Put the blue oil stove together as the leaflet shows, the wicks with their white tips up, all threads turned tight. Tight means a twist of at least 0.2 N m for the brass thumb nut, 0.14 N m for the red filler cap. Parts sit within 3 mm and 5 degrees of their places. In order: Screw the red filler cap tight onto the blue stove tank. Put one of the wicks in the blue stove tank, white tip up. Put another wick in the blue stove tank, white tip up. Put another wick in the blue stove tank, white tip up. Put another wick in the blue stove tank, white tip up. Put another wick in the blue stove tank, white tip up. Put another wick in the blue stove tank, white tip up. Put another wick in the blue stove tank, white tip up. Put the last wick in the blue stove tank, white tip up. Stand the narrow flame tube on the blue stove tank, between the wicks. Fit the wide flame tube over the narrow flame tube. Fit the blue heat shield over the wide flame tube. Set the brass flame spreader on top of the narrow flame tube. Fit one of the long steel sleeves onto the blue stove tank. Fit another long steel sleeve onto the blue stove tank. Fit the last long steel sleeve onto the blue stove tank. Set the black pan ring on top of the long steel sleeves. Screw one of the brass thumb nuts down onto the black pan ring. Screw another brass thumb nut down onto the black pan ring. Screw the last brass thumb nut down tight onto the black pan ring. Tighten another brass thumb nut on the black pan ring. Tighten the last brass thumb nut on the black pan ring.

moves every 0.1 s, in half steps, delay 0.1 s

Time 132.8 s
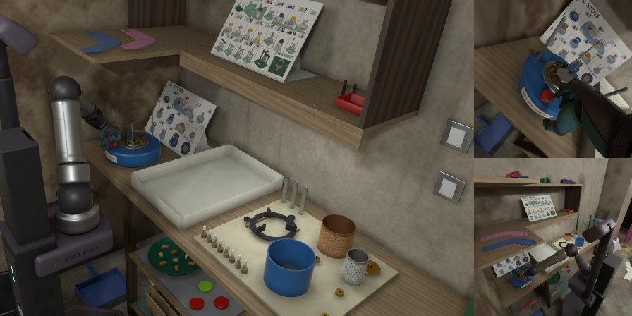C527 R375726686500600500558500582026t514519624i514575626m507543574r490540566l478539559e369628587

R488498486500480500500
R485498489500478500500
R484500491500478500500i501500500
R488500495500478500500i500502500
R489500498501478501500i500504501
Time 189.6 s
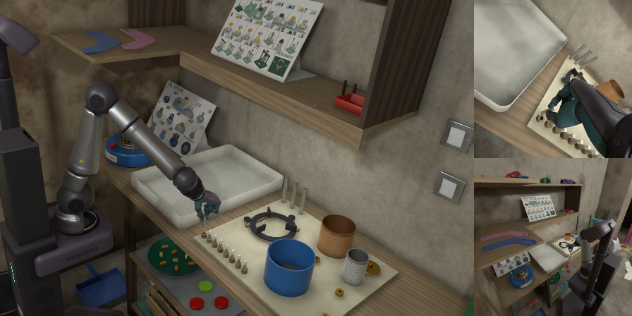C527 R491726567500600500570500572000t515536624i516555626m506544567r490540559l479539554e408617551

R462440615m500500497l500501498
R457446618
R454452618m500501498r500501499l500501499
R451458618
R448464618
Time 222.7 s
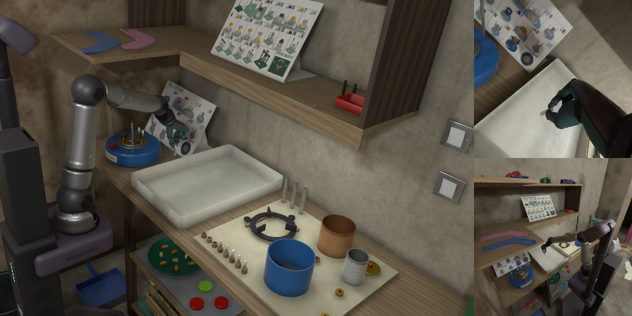C527 R451701656500600499559501581000t516536624i517554626m506545563r490543556l478542551e397616561

R418482607501472501500
R418484607501472501500
R417486605501474501500
R415488604503474500500e497528568
R411488603501474499500e493530570
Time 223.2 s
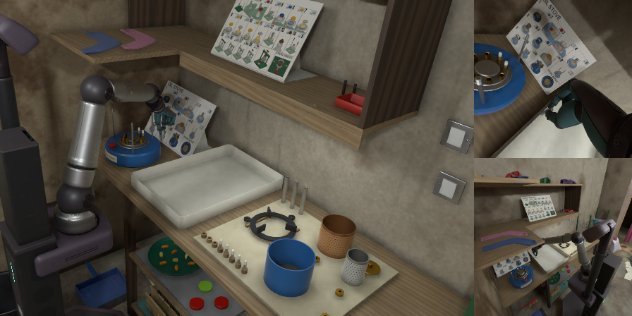C527 R434698680500600499541501591000t516536624i517554626m506545563r490543556l478542551e400620573

R410492602501476499500
R408494600500476500500
R408500597501478501500
R406504596501478501500
R403512593501480501500
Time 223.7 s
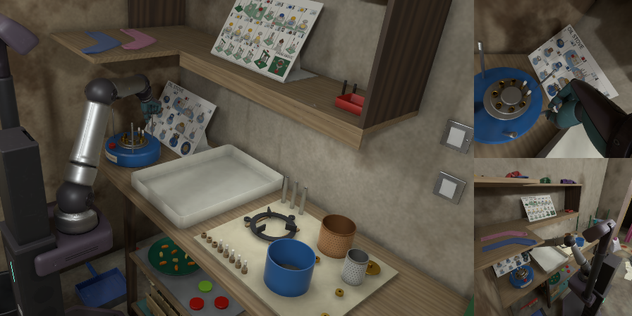C527 R415697702500600499523501597000t516536624i517554626m506545563r490543556l478542551e398628589

R402522589500480500500
R413536577501484499500
R428548561503486500500
R452554537503490500500
R475554518
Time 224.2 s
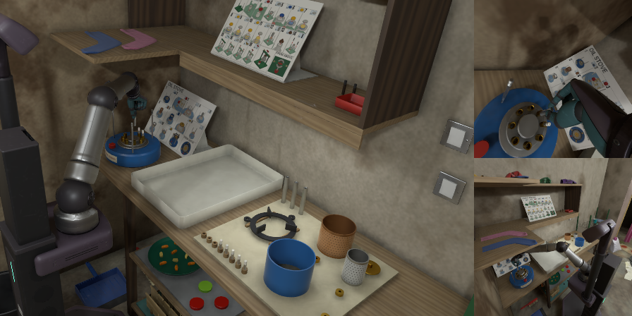C527 R395703721500600499510501599000t516536624i517554626m506545563r490543556l478542551e394641605

R492540503
hold
R500506497
hold
hold
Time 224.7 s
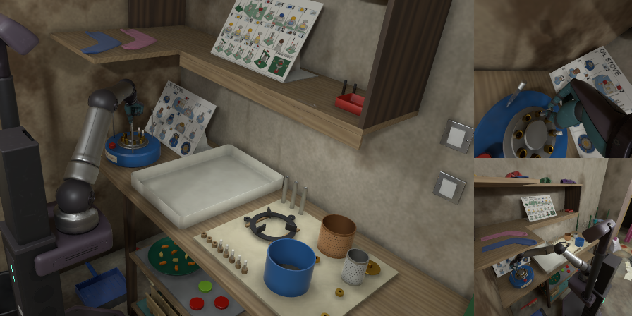C527 R392710724500600500508500600000t516536624i517554626m506545563r490543556l478542551e393644608

hold
hold
R500496494
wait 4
R500498500
R500498503
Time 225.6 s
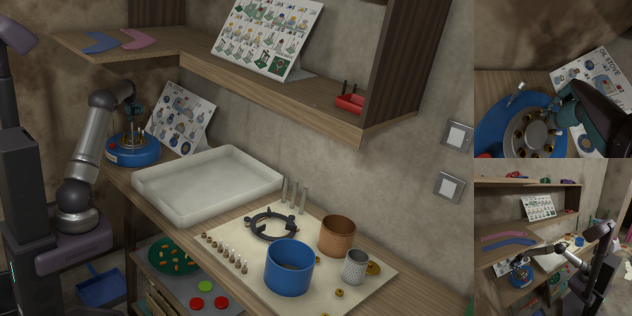C527 R392710723500600500508500600000t516536624i517554626m506545563r490543556l478542551e393644608

R499502504
R499506501
R499510499
R500510497
R500512497
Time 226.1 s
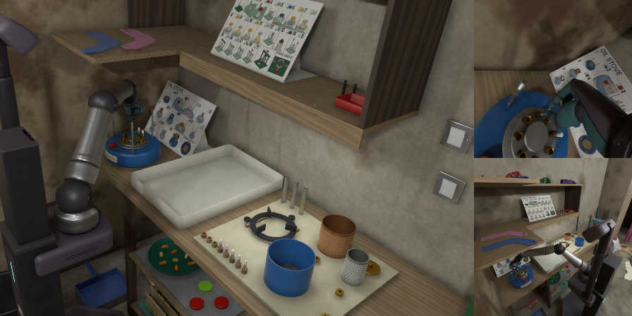C527 R392712724500600500508500600000t516536624i517554626m506545563r490543556l478542551e393645609

R500512497
R500512497
R500512497
R500512497
R500512497t503510497i502488495
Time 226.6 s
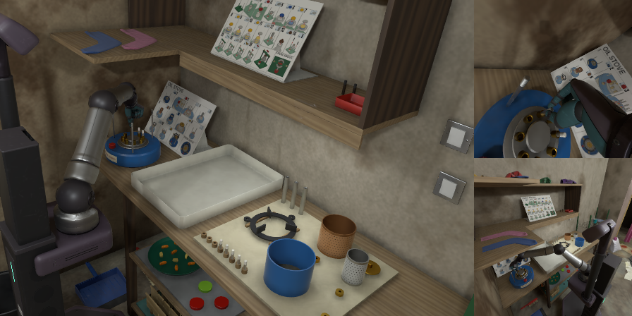C527 R392715724500600500508500600000t516536624i517554626m506545563r490543556l478542551e393645609

R500512497
R500512497
hold
hold
hold
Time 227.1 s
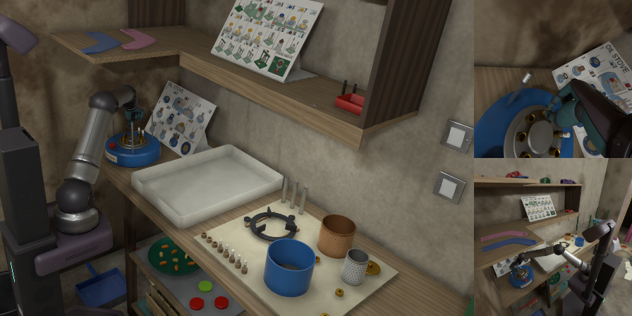C527 R392718724500600500508500600000t517536624i518554625m506545563r490543556l478542551e393646610

Rt501509497i500490496
Rt501504499i500496499
Rt500499500i500501500
Rt500497500i501503500
Rt500495500i500504500
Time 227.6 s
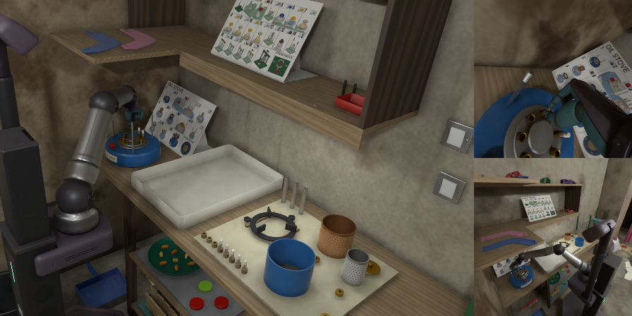C527 R392718724500600500508500600000t516535624i517555626m506545563r490543556l478542551e393646610

Rt499492500i499510500m500499504r500498504l501498502
Rt499496500r500499503l501498503
Rm500499508r500498507l500498506
Ri499501500r500499505
R501478496m500501504r500500504
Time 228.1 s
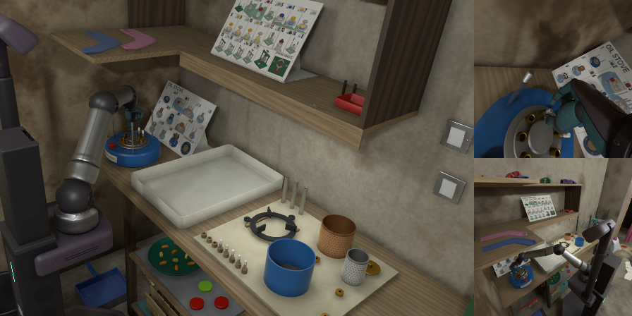C527 R392718724500600500508500600012t515528624i516565626m506543568r490541560l479540555e393646610

R504454493500502500500m500500502r500500502l501500502
R520434478500506500500m500500502r500500502
R539430460500510500500m500500502l501500502
R565440438500514500500m500500502r500499501l500500501
R584452420500518500500
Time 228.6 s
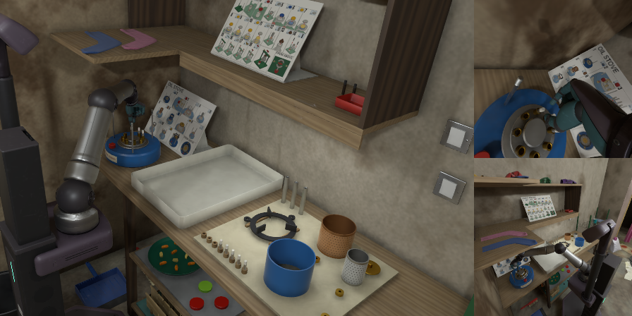C527 R395709722500600500510500599011t515528624i515565626m507543573r490541565l479539559e394642606

R595468405500520500500
R599478398500522500500
R597486394500524500500
R596490393500526500500
R594496391500526500500
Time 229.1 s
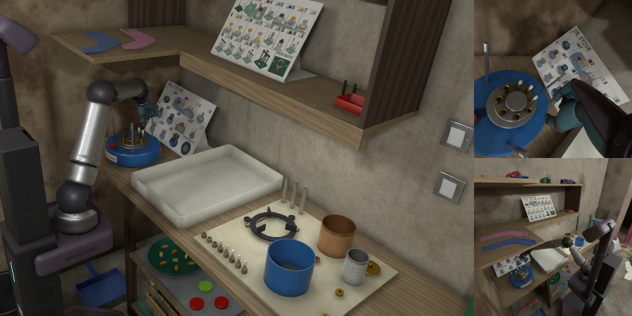C527 R414702703500600500525500597011t515528624i515565626m507543574r490540566l479539560e398628590

R593500390499526501500
R591502389497528500500
R590504387499530499500
R586506386499530499500
R586508383500530500500
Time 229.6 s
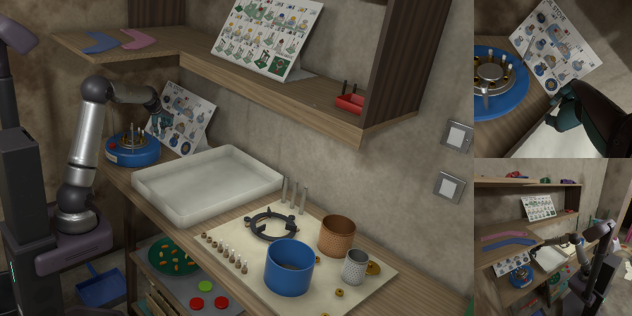C527 R434702680500600500544500590011t515528624i515565626m507543574r490540566l479539560e398620575

R584510382500530500500
R584510382500532500500
R580512381500532500500
R578512382500532500500
R577514381499532499500
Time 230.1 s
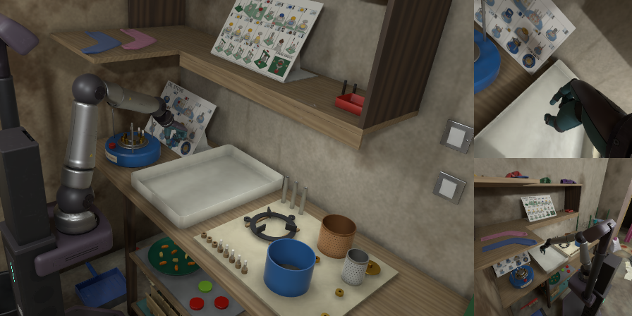C527 R453705655500600501564500577011t515528624i515565626m507543574r490540566l479539560e396616562

R576514379499532499500
R574516378500532500500
R573518377500532500500
R571518375500532500500
R570518374497532500500
